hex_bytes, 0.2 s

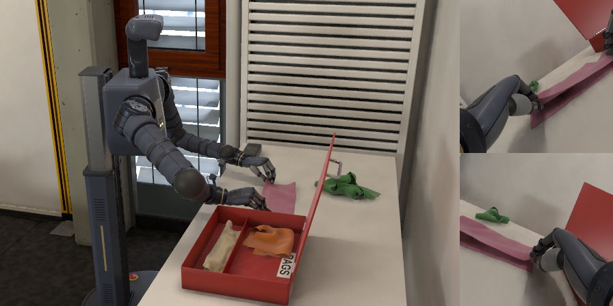R 114 917 1730, 68 72 14, 73 -65 -19, 0, tips 12 50 120, 21 51 125, 3 55 125, -13 50 122, -28 51 110. L 165 918 1954, 56 74 -36, -68 67 31, 0, tips 15 -41 126, 17 -53 126, 3 -48 126, -13 -47 122, -28 -49 110. Base. Camera 1747, 0 38 93, 100 0 0

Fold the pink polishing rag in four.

82F7E58208007D07D6FFF8008008008008008008008008008008008008008008007E28527EC800800800FE6800800800800800800800800800800800800800800800800800800
